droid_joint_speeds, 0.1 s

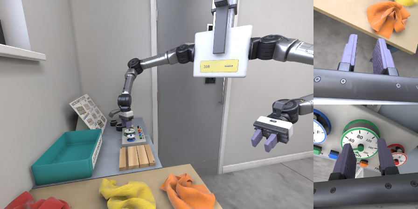R joints 48 77 -92 97 74 -49 -142, 350 -513 943, -1 1 -100, -21 -98 -1, 38. L joints 58 59 -101 118 -16 -35 89, 481 205 1054, 75 -43 -50, -50 -87 0, 29. Torso joints 554. Base. Camera 1034 122 1292, -84 -49 -22, -50 87 -1

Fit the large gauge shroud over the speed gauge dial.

[-0.30, 0.32, 0.01, -0.32, 0.47, 0.40, 0.97, 0.22, 0.00, -0.01, 0.00, 0.00, 0.00, 0.00, 0.00, 0.69, 0.000, 0.000, 0.000, 0.00]
